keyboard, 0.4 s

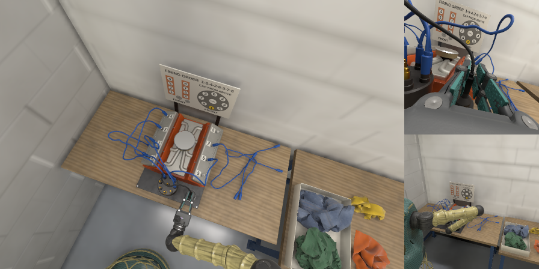R 5 1107 128, 31 -4 95, 95 1 -31, 15. Base. Camera 1303, 6 91 40, 100 -6 0

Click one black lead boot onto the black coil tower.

> r9 w1 x7
